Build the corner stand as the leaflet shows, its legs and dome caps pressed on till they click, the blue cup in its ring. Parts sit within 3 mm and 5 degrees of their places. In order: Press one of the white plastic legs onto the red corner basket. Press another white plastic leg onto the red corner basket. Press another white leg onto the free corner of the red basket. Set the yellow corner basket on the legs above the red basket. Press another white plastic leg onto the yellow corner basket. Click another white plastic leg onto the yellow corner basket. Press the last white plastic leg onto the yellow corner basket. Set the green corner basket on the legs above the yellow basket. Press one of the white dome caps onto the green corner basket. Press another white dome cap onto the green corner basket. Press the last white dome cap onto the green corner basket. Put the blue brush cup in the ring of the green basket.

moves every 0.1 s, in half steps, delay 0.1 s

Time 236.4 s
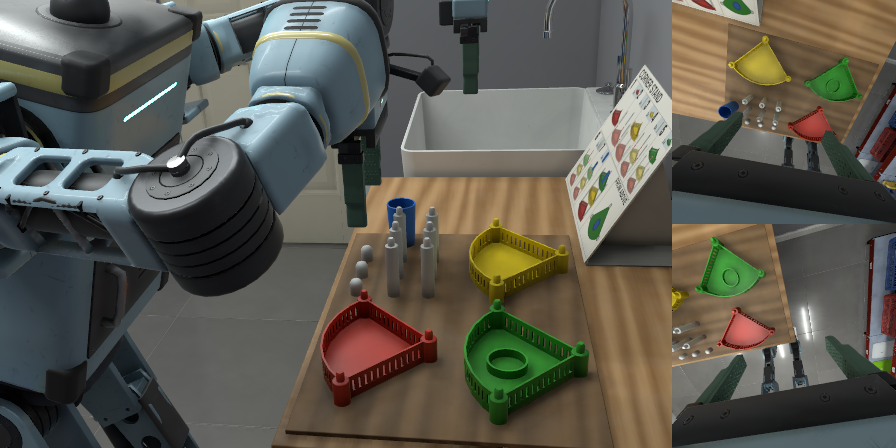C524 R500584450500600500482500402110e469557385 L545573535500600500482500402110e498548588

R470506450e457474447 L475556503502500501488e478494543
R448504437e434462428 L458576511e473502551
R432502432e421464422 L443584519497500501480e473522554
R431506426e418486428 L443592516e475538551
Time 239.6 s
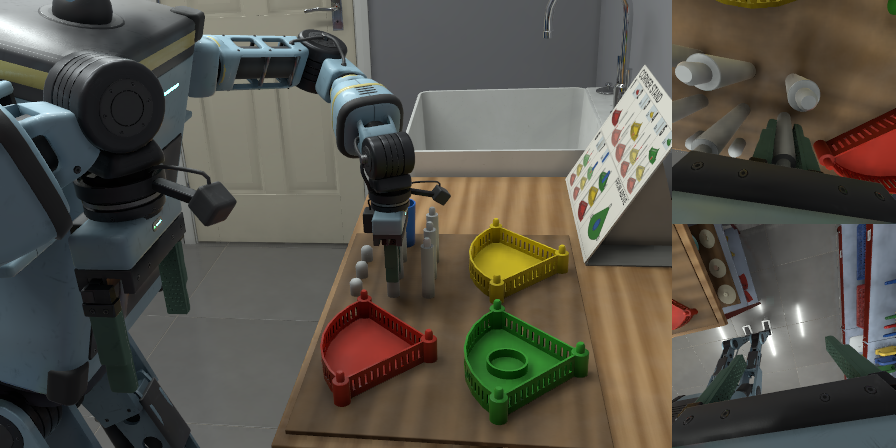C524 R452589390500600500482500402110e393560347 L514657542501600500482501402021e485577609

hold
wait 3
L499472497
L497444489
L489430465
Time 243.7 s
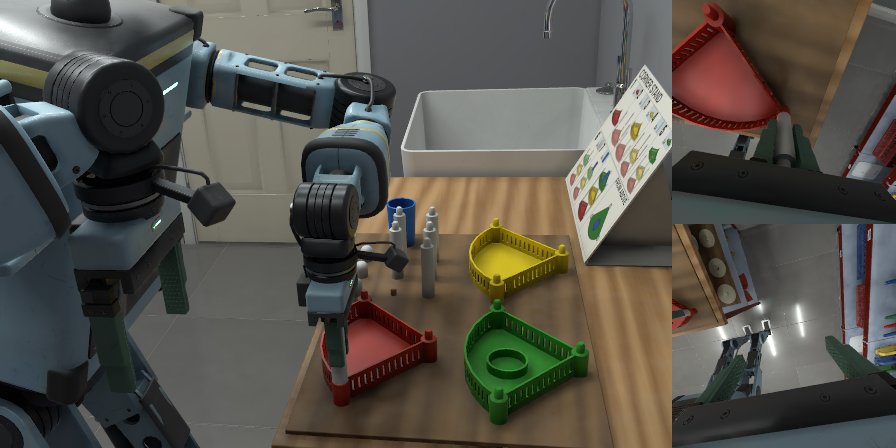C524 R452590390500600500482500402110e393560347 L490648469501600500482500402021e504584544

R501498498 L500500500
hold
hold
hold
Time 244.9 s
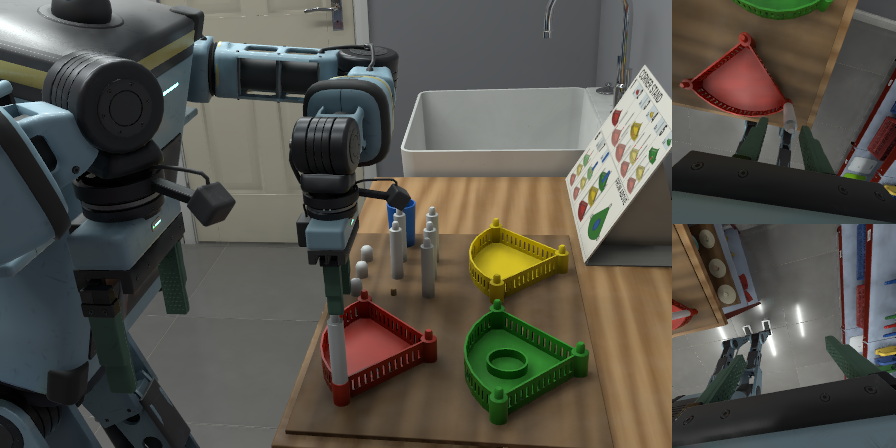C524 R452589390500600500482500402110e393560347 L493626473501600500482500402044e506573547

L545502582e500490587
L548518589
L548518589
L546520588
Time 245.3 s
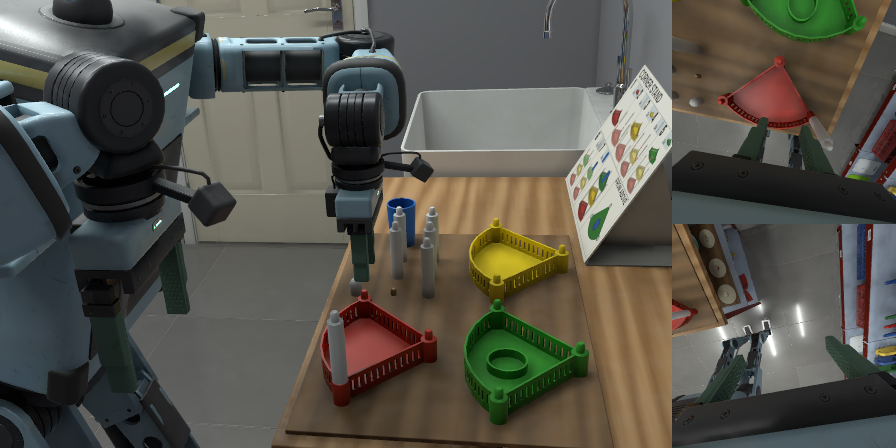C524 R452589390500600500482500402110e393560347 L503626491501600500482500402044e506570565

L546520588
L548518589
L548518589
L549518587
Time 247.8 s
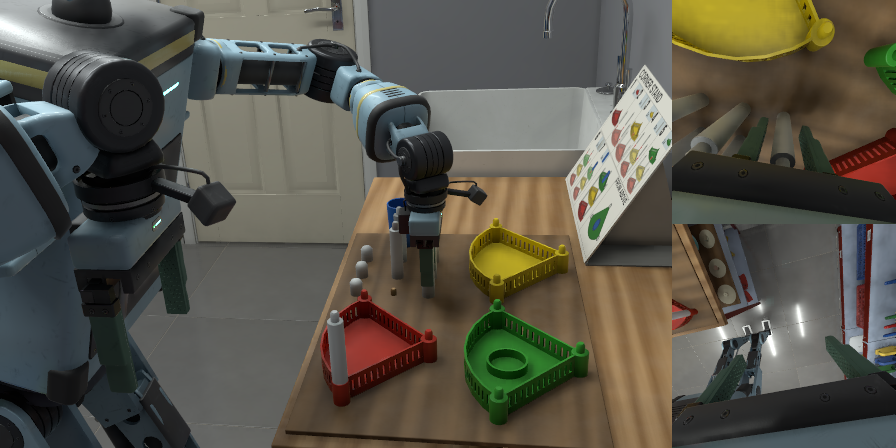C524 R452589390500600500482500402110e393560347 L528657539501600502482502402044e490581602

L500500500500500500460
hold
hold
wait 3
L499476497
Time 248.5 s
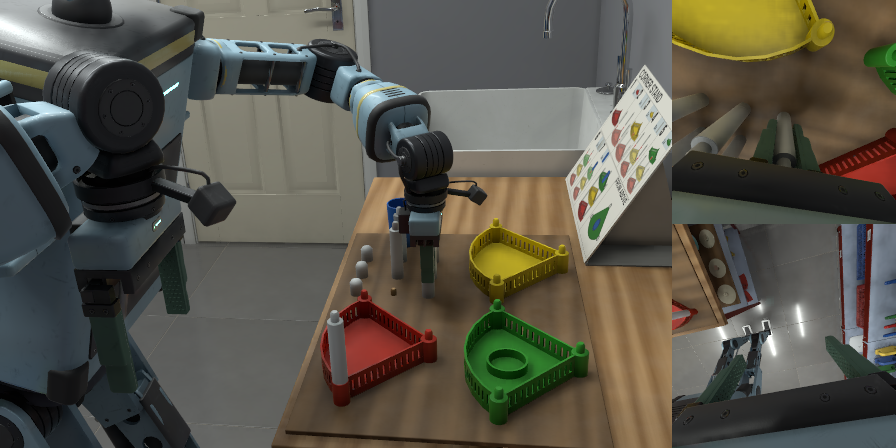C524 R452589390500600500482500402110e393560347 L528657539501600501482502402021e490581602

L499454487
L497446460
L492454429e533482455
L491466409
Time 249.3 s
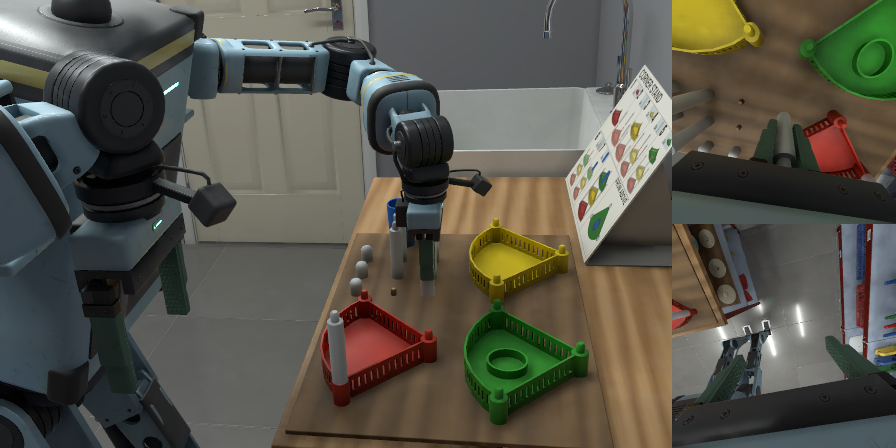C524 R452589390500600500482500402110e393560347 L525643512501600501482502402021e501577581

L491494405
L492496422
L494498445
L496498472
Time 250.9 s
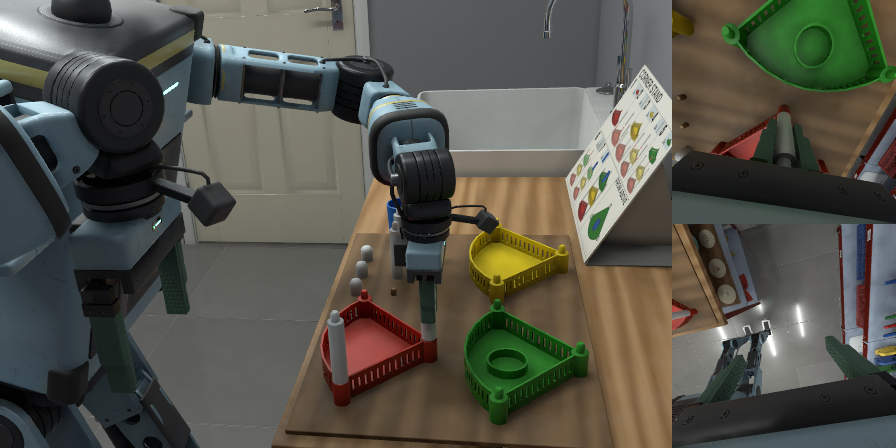C524 R452589390500600500482500402110e393560347 L523648492501600501481501402021e504581565

L500522500
L500528500
L502528501
hold
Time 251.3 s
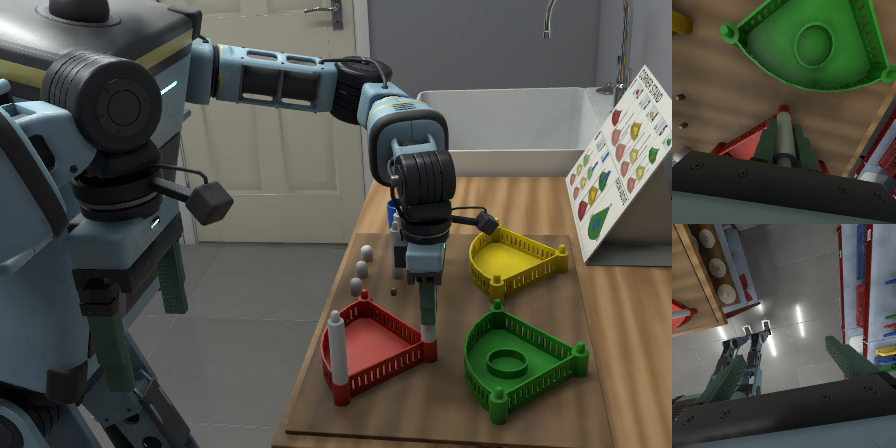C524 R452589390500600500482500402110e393559347 L523648492501600501481501402021e504581564

hold
hold
L502514501
L500504500501500498523
L500502500
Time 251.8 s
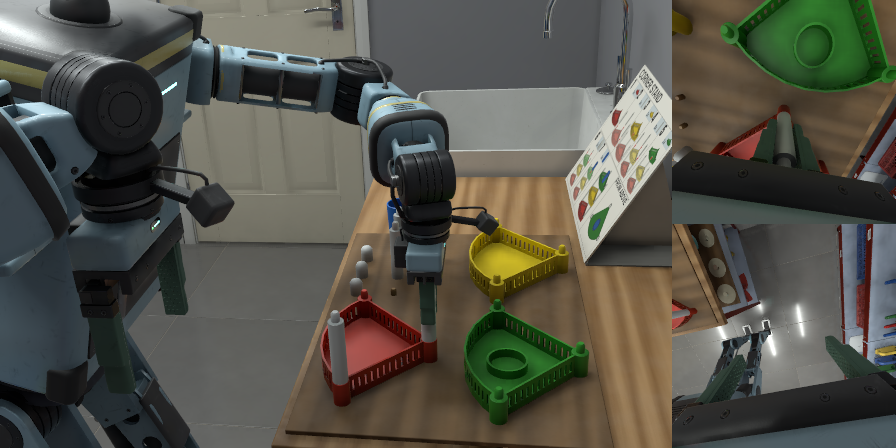C524 R452590390500600500482500402110e393560347 L523648492501600501481501402023e504582565

hold
hold
hold
hold
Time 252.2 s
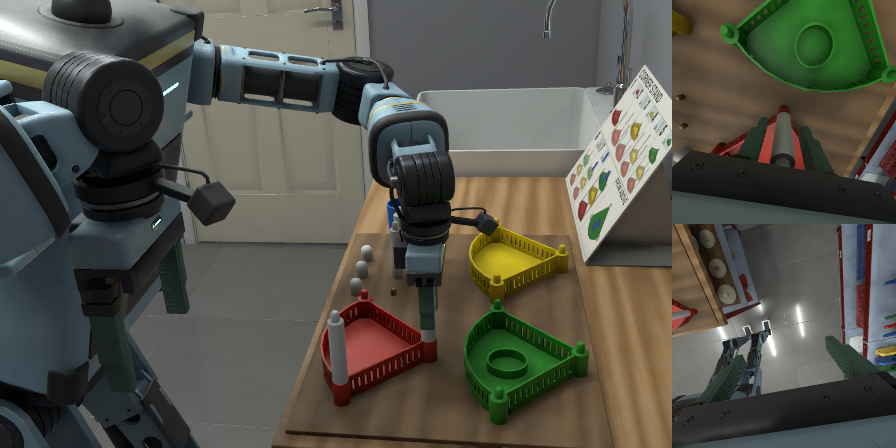C524 R452589390500600500482500402110e393560347 L523648492501600502481502402044e504581565

hold
L502476501
L502448501
L500422504
L496410510
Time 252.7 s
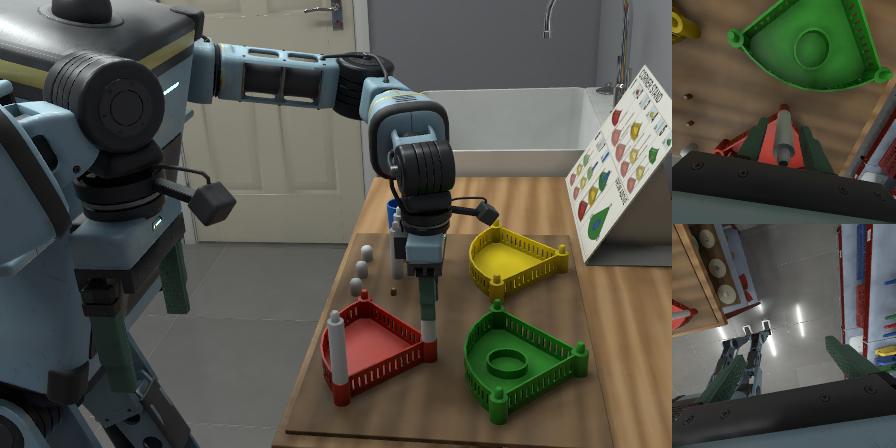C524 R452589390500600500482500402110e393560347 L524643492502600501481502402044e505579565

L497414527
L495432549
L492470573
L491504591e477494587
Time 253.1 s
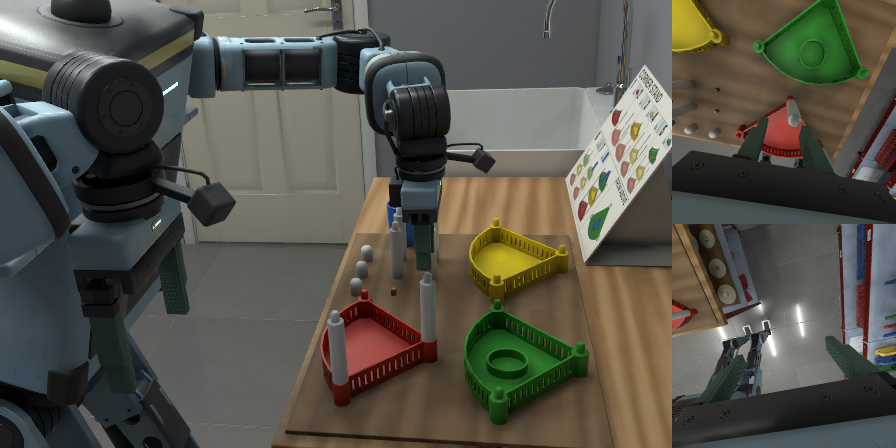C524 R452589390500600500482500402110e393560347 L523625498502600501481502402044e505570572

L490522600e469502591
L490522600e460504591
L492522596
L492522596
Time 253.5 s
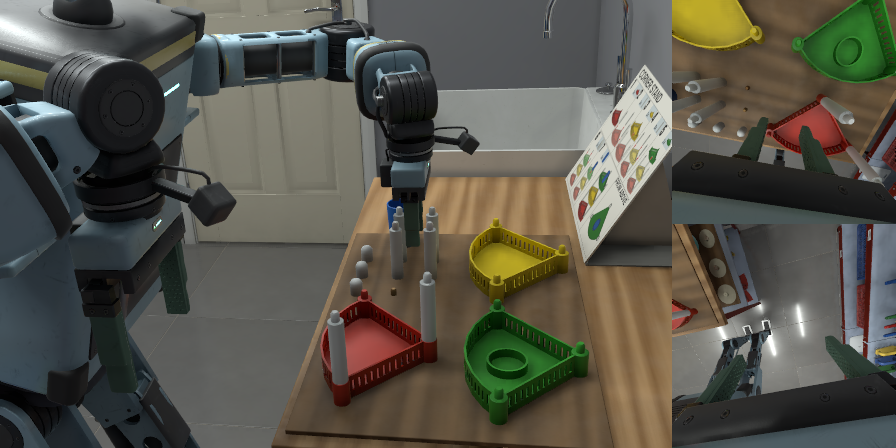C524 R452589390500600500482500402110e393560347 L521627518502600501481502402044e498570591

L491524598
L490522600
L491520598
L491520593
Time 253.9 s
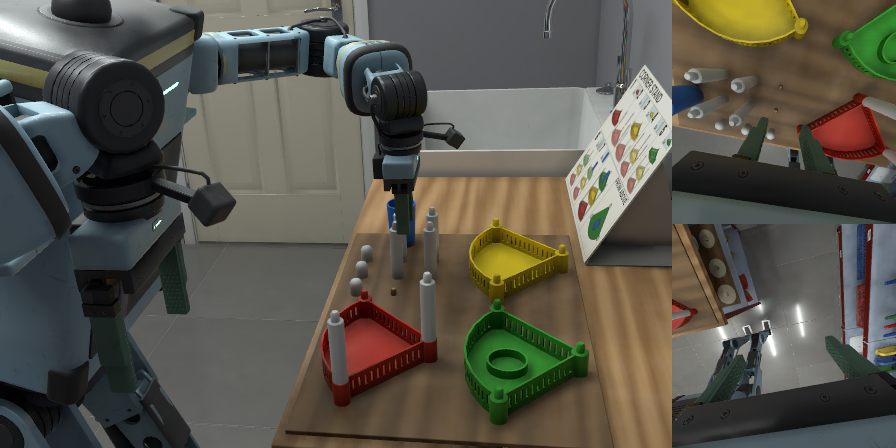C524 R452589390500600500482500402110e393560347 L519632540502600501481502402044e486571609

L493518576
L496512556
L498506529
L499502509500500500500
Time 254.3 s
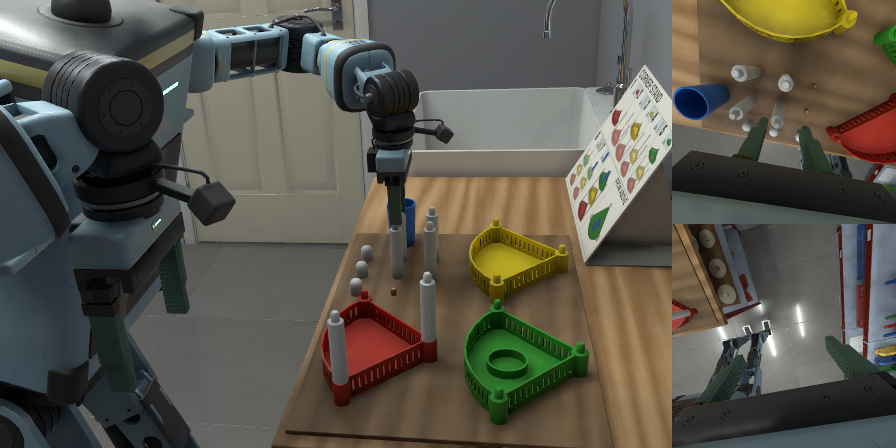C524 R452589390500600500482500402110e393560347 L517636557501600502481502402044e474570620

hold
hold
hold
L497524501499500502500
L496550502
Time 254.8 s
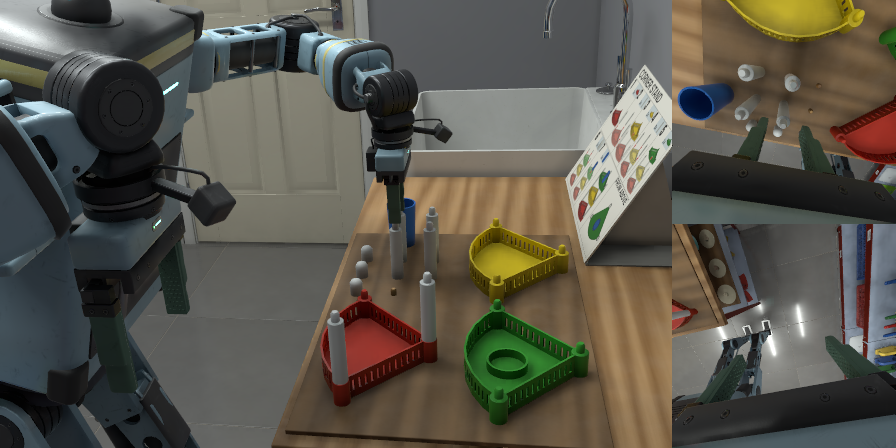C524 R452589390500600500482500402110e393560347 L517636558501600502481502402044e473570620

L497572501499498502500e506518494
L500580500
L498572499
L498552499
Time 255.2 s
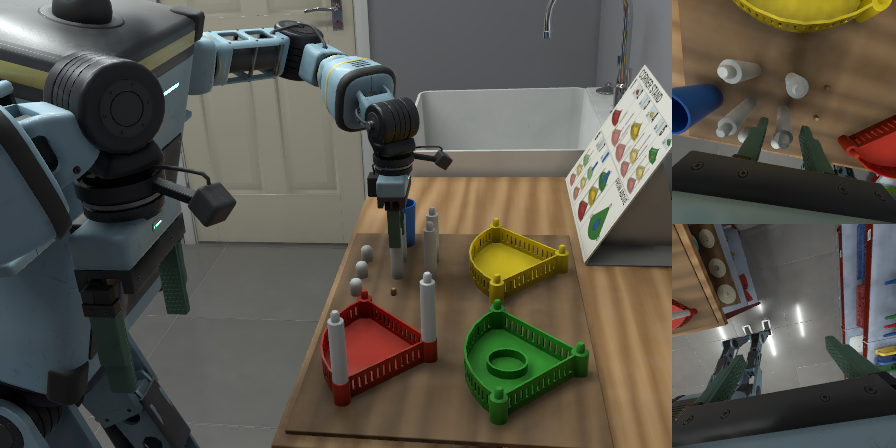C524 R452589390500600500482500402110e393560347 L516650558500600501482501402044e475574619

L500528500
L500510500
hold
L500500500500500500460
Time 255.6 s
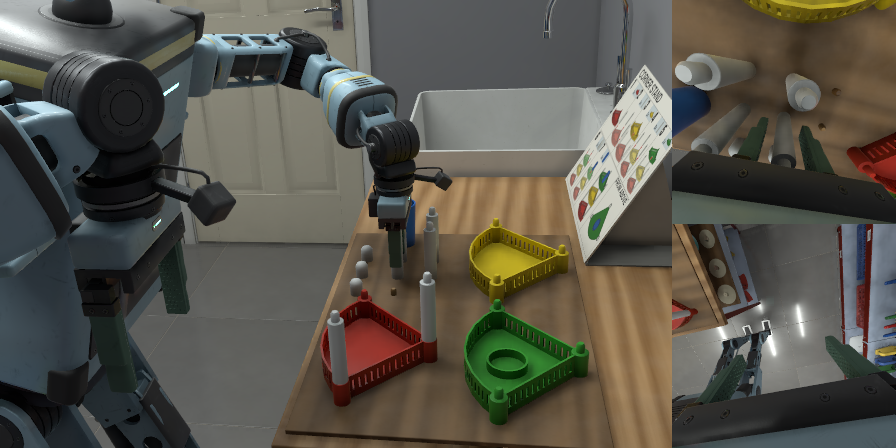C524 R452589390500600500482500402110e393560347 L516657558500600501482501402044e475577618

L500498500500500500460
L500498500500500500460
hold
hold
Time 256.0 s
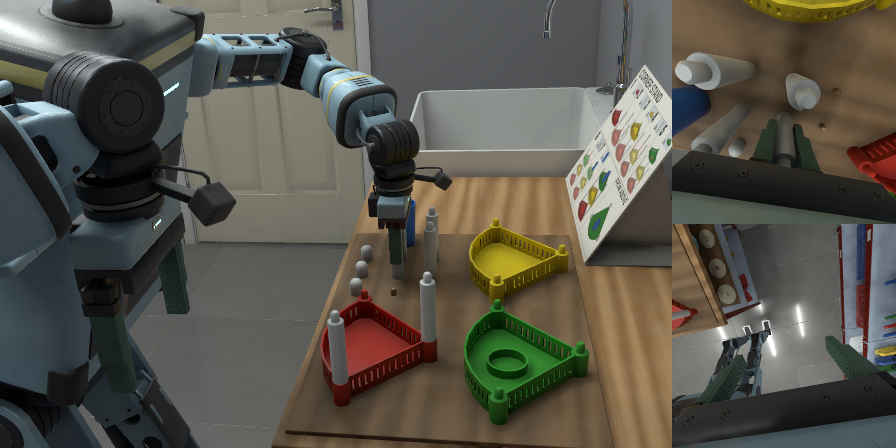C524 R452589390500600500482500402110e393560347 L516657558500600501482501402021e475577618

hold
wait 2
L499476497
L496452491
L485442467
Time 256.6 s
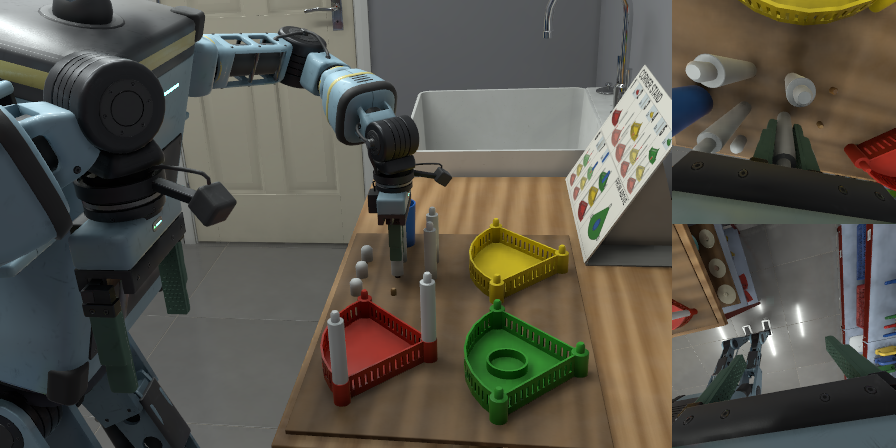C524 R452589390500600500482500402110e393560347 L516652557500600501482501402021e475576618

L470448442
L462462422
L458478412e547502454
L457486410
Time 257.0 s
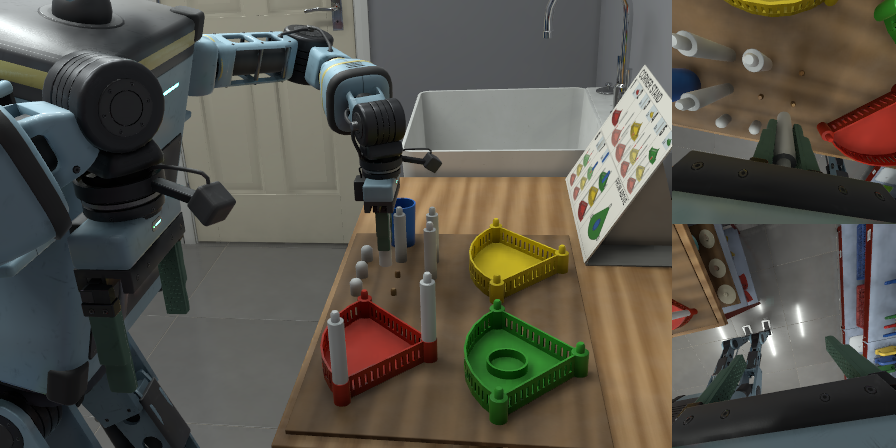C524 R452589390500600500482500402110e393560347 L510644544501600501482501402021e479575615

L457490414
L465494428499500502500
L475496449
L486498473
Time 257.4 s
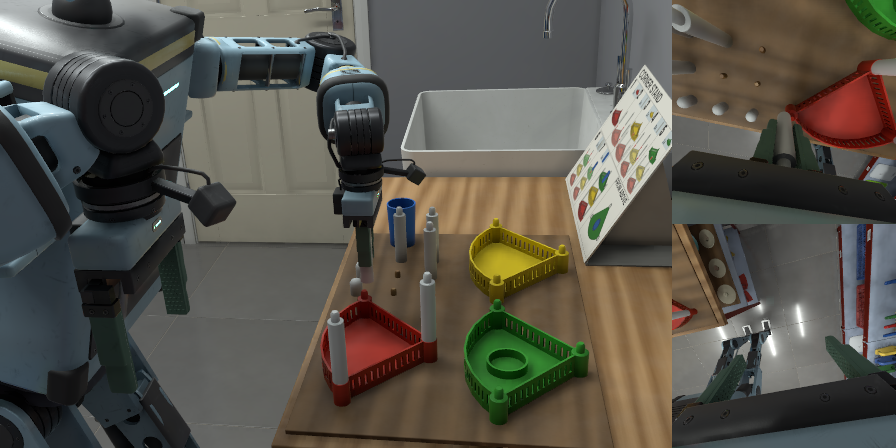C524 R452589390500600500482500402110e393560347 L502642527500600501482501402021e489577603

hold
hold
hold
hold
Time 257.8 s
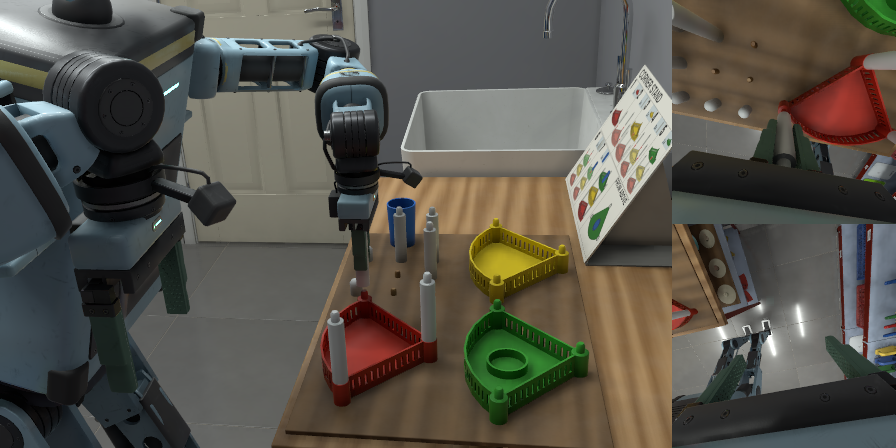C524 R452589390500600500482500402110e393560347 L501642525500600500482500402021e491578600

L502504501
L503510499501502498500
L500516500
L498520499
L500522500
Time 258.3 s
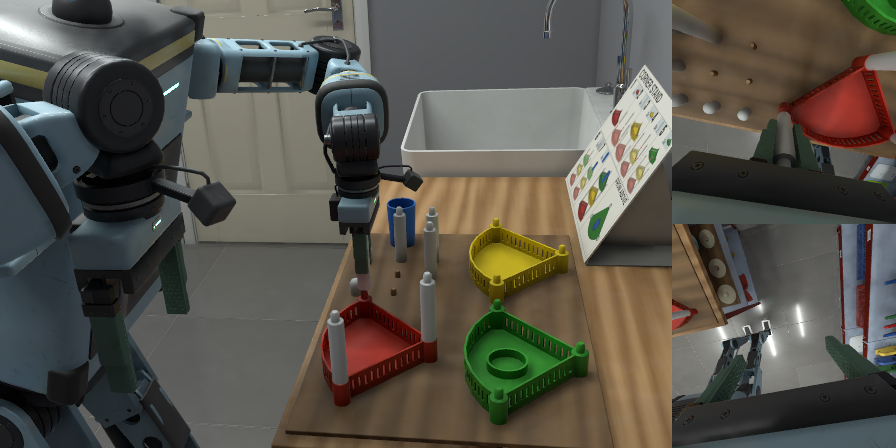C524 R452589390500600500482500402110e393560347 L501644525501600501481501402021e491579600

L500520500
L500520500
L500520500
L500522500
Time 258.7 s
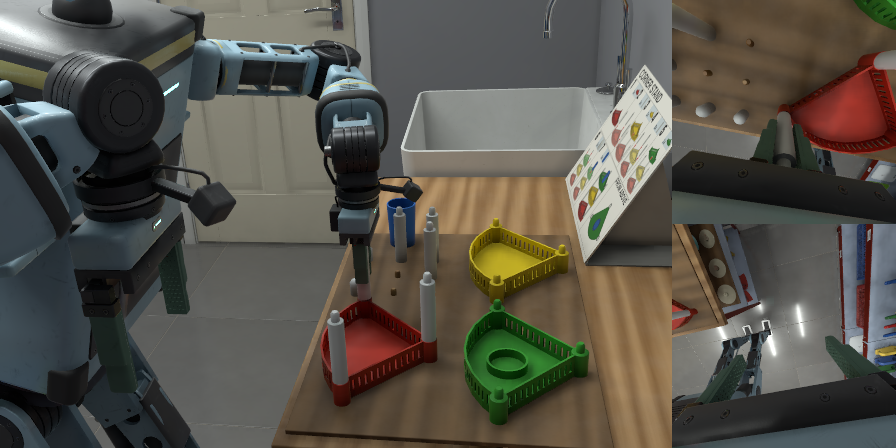C524 R452589390500600500482500402110e393560347 L501648525501600501481501402021e491581600

L500526500
L500526500
hold
hold
L502514501
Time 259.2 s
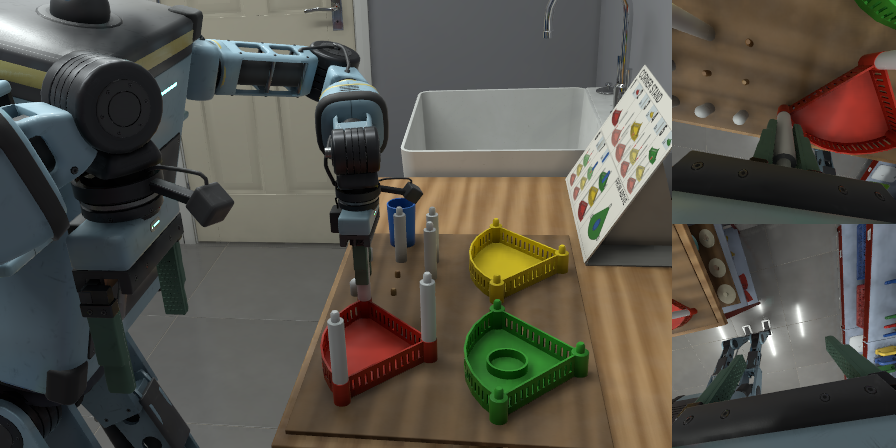C524 R452589390500600500482500402110e393560347 L501648525501600501481501402021e491581599

L502502501500500500523
L500500500
hold
hold
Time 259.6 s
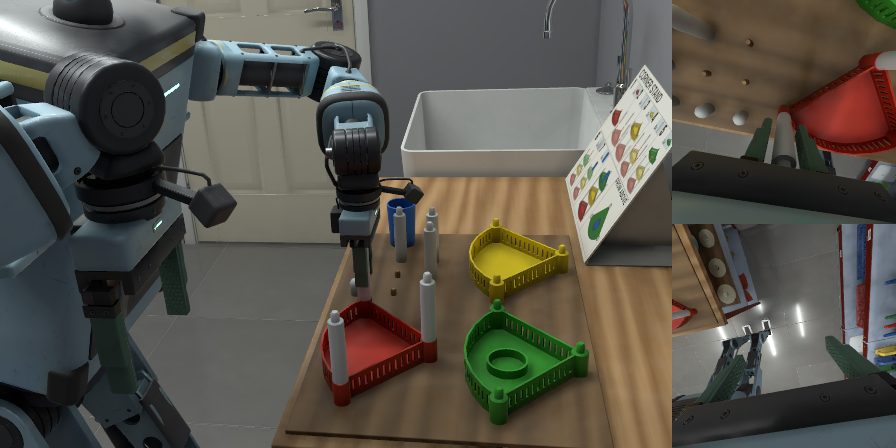C524 R452589390500600500482500402110e393560347 L501649525500600501481501402041e491581600

hold
hold
hold
L502472501
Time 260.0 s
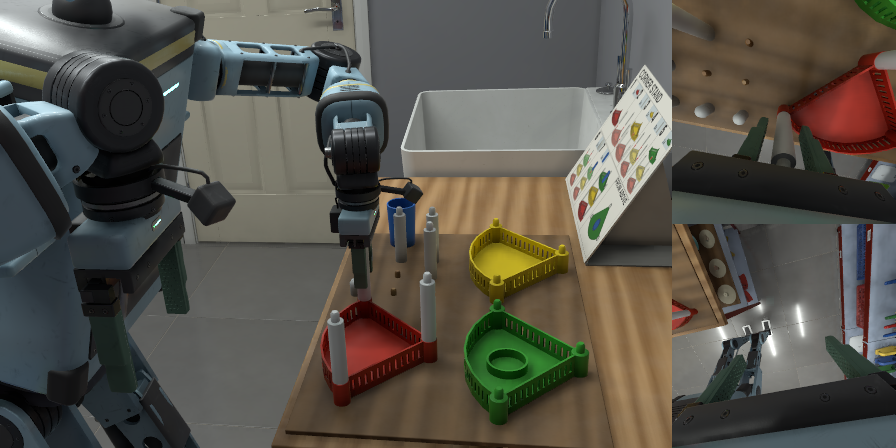C524 R452589390500600500482500402110e393560347 L501648525501600501481501402044e491581600

L502442501e505466503
L508416503500498500500
L518410504502494501500
L547440511500484500500
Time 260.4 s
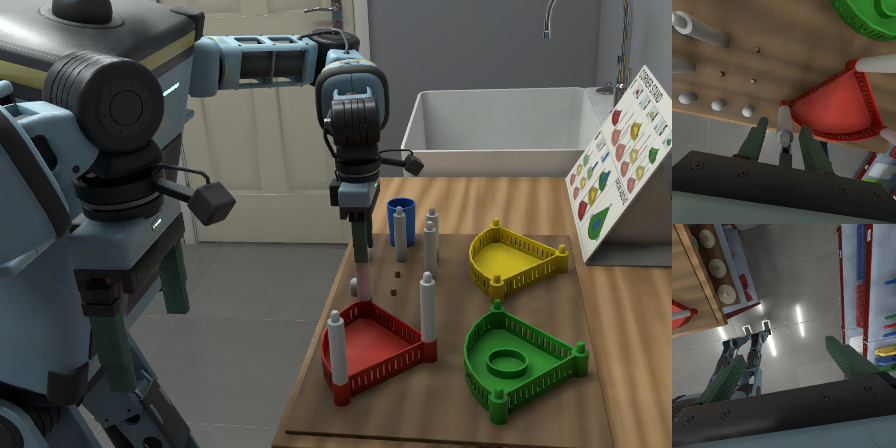C524 R452589390500600500482500402110e393560347 L502634525501600501482501402044e492575601

L577482517500476500496
L595516522500470500500
L599532522500468500497
L601540523501468498500
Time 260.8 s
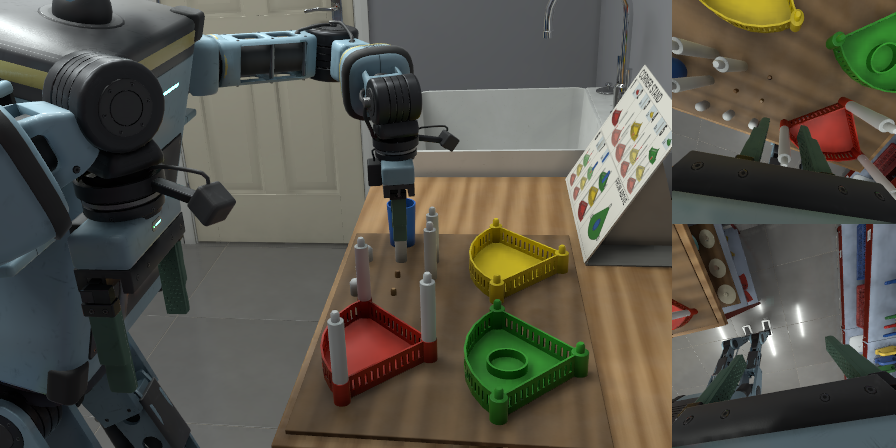C524 R452589390500600500482500402110e393560347 L519631529500600501501501400037e492572601

L601540523501468498496e512510477
L601540523501468498500e516510470
L602540521499468497497e518514464
L601544523501470498500e522518457
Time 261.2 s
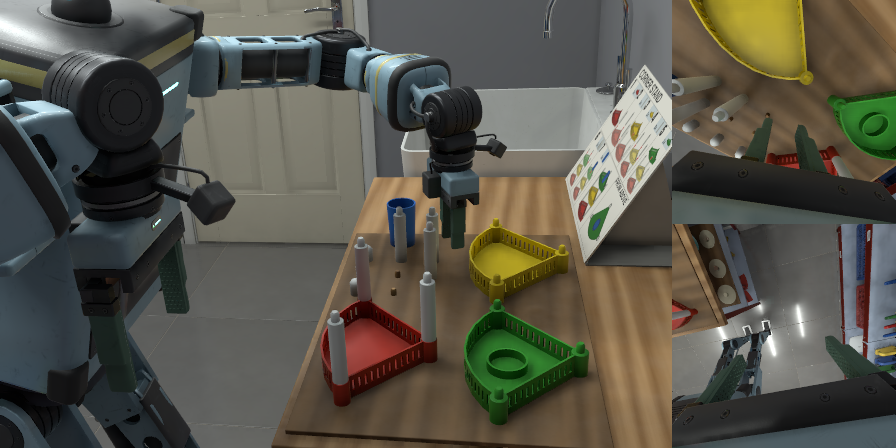C524 R452589390500600500482500402110e393560347 L540640534500600501525501403030e495574596

L601540523499470497500
L595540522499470497500
L593534521499472497500
L579530516501476498500
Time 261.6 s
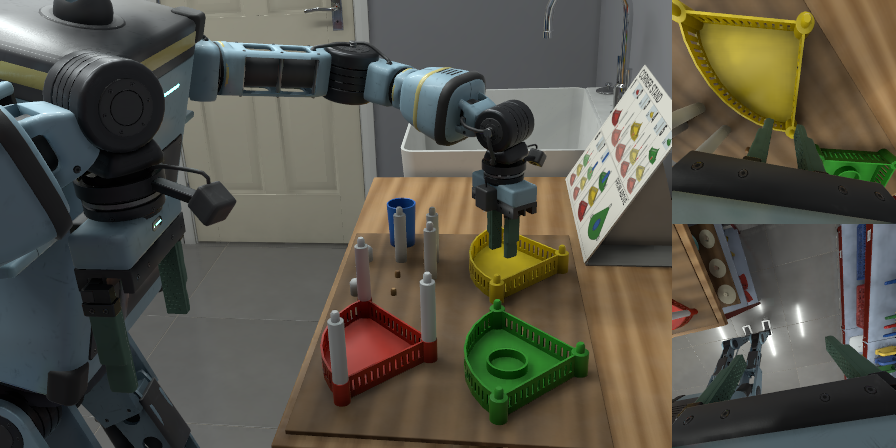C524 R452589390500600500482500402110e393560347 L561648539500600501546501411030e499578586

L565526512501480498500
L542516508502488497500
hold
hold
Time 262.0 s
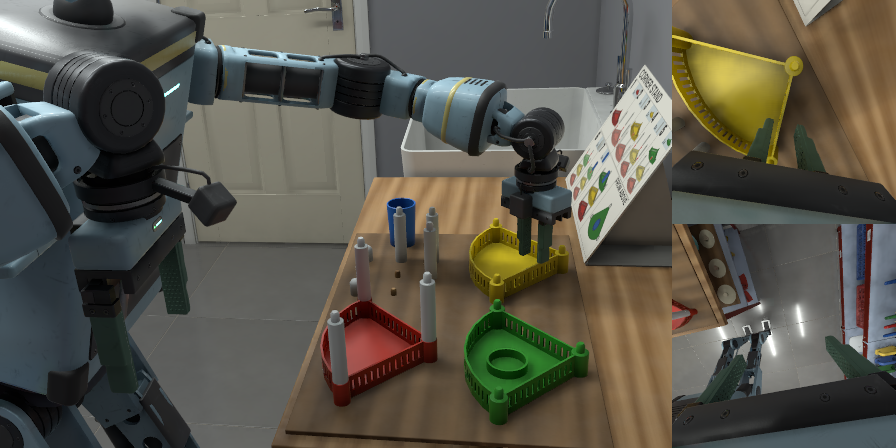C524 R452589390500600500482500402110e393560347 L572652542500600501556501417030e503581571

L500502500500500500500
hold
hold
hold
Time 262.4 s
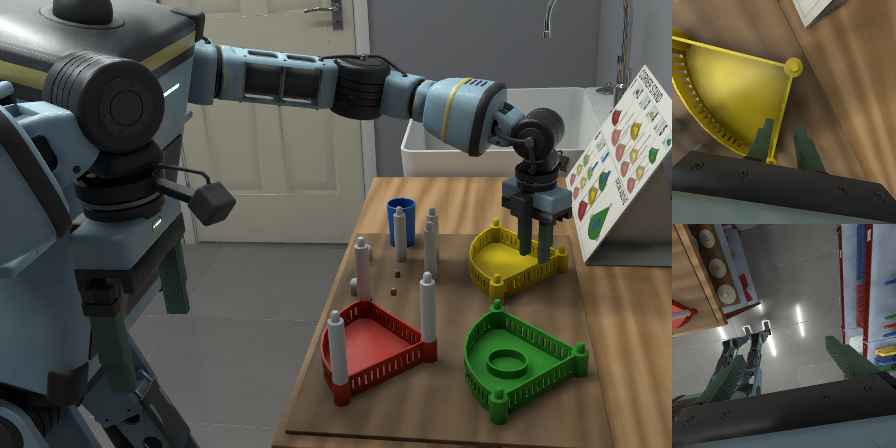C524 R452589390500600500482500402110e393560347 L572652542500600501557501418030e503581571

hold
L495522504
L492544505499498502500
L494554506
L500546500
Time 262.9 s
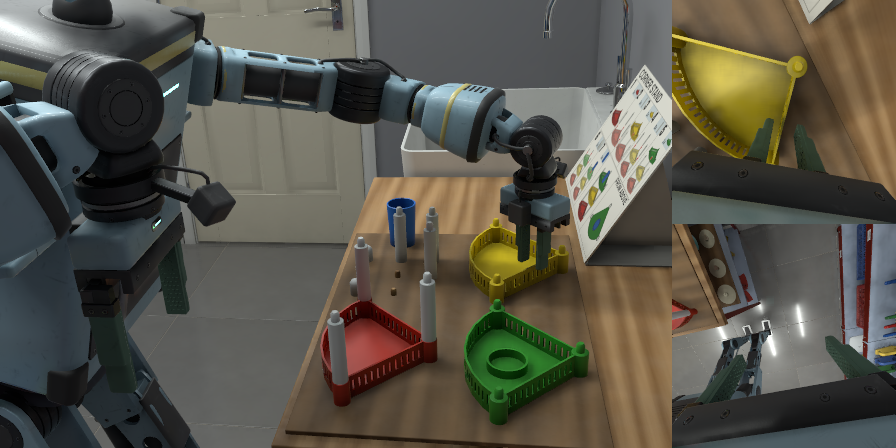C524 R452589390500600500482500402110e393560347 L571659543499600501557501418030e503585570

L500530500
hold
hold
L499500502500500500470
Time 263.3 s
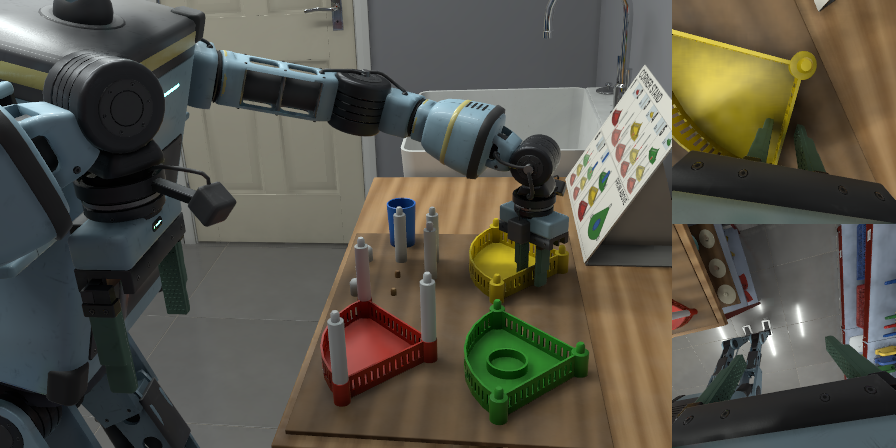C524 R452589390500600500482500402110e393560347 L571664543499600501557501418030e502587568

hold
L500500500
hold
hold
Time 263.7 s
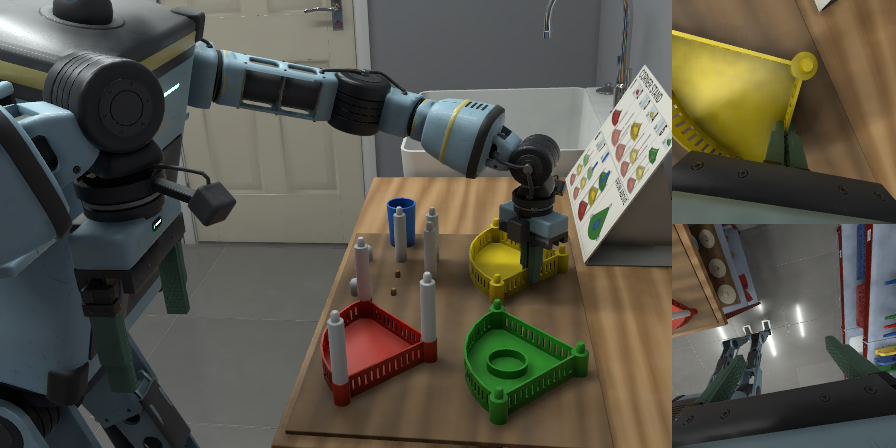C524 R452589390500600500482500402110e393560347 L571664543499600501557501418003e502587568

hold
L498470499
L495438497
L486410489
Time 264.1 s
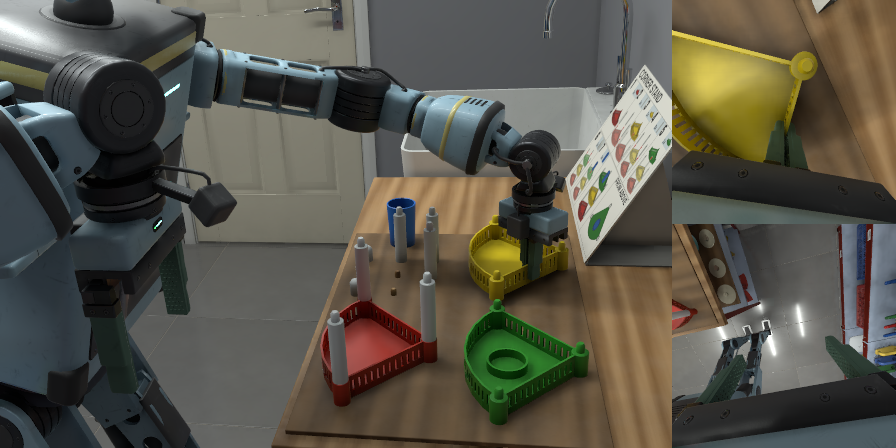C524 R452589390500600500482500402110e393560347 L571657542500600501557501418003e502584572

L473404476
L458406462
L443418448
L433434437
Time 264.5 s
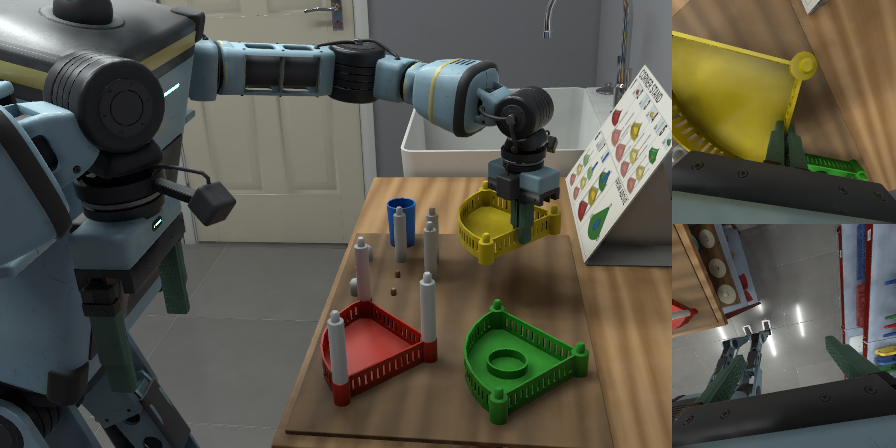C524 R452589390500600500482500402110e393560347 L563638534500600501557500418003e502575581

L426446430
L421460427
L419468426
L418472423
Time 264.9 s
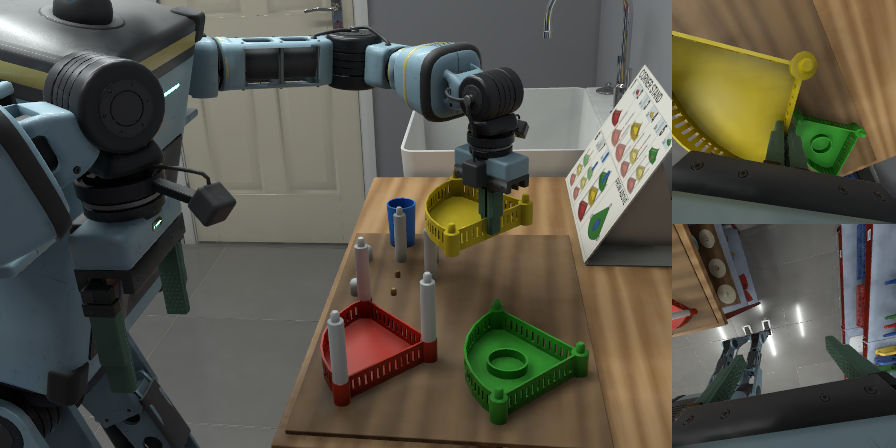C524 R452589390500600500482500402110e393560347 L549629521501600501557500418003e502572582

L418472423
L418474423
L418474423e511486460
L418476423
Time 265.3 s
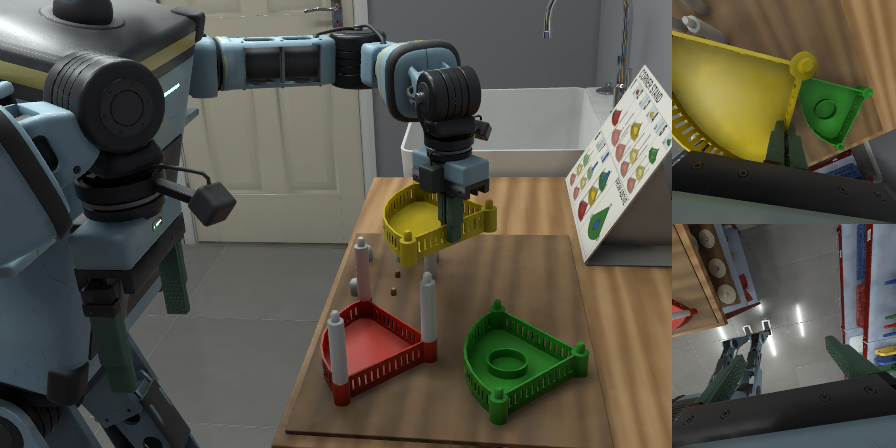C524 R452589390500600500482500402110e393560347 L531623504501600501557500418003e503571577

L420480424
L417490425
L422496428500500500500
L441516444
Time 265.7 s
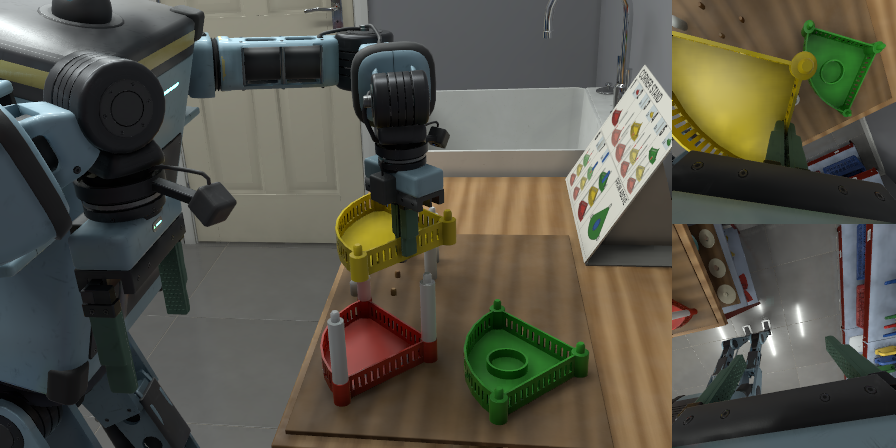C524 R452589390500600500482500402110e393560347 L514620487501600501557500418003e506569565

L463530465
L482524484
hold
hold
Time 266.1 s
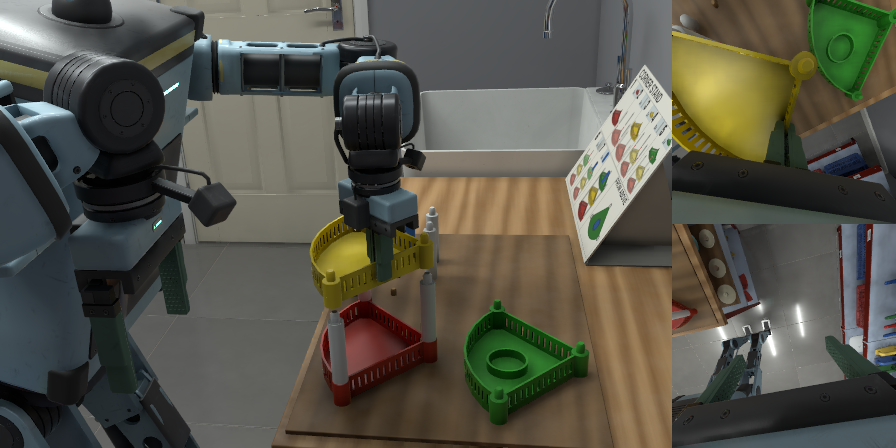C524 R452589390500600500482500402110e393560347 L507624481501600500557500418003e506572557

hold
hold
L503504499502502501500
L504508498
L501514498
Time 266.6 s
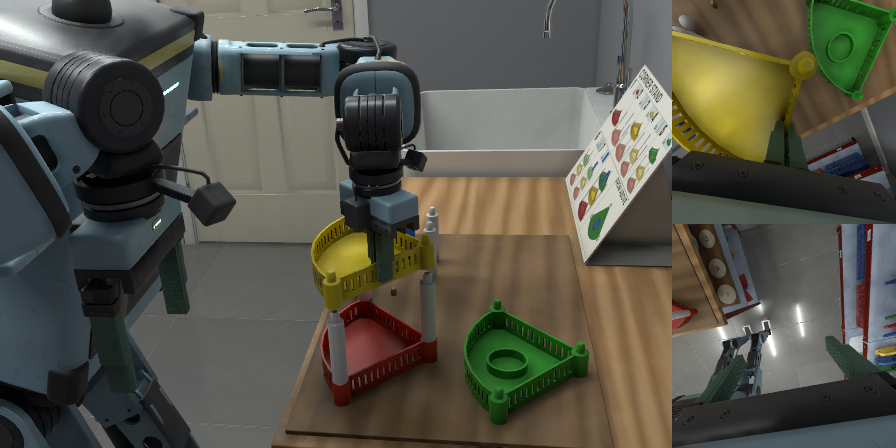C524 R452589390500600500482500402110e393560347 L507625480500600501557500418003e506572557

L500518500
L500520500
L500518500
L500516500
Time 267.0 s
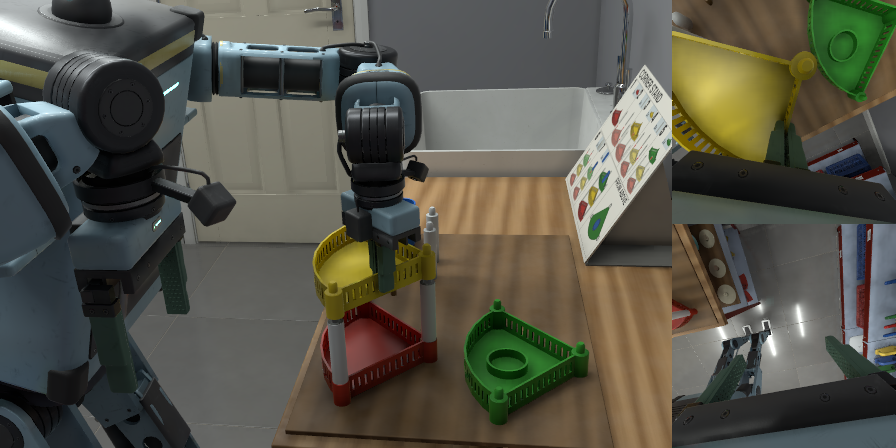C524 R452589390500600500482500402110e393560347 L507629480501600501557501418003e506574557

L500514500
hold
hold
hold
L500500500
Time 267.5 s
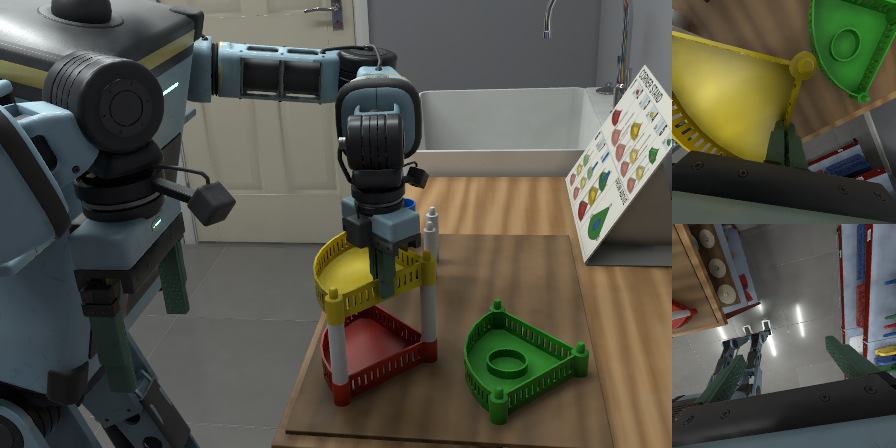C524 R452589390500600500482500402110e393560347 L507631480501600501557500418003e506575557

hold
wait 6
L500500500500500500528
hold
hold
